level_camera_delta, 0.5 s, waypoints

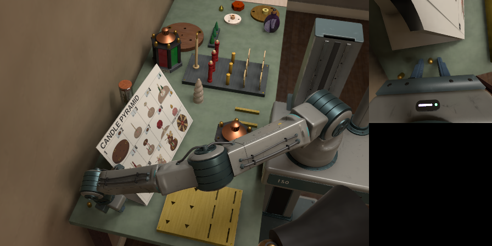R -234 1126 606, 11 97 23, 89 0 -45, 35. Base. Camera 1145, 0 76 65, 100 0 0

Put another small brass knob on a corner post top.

R500500500500500500465 B500500500
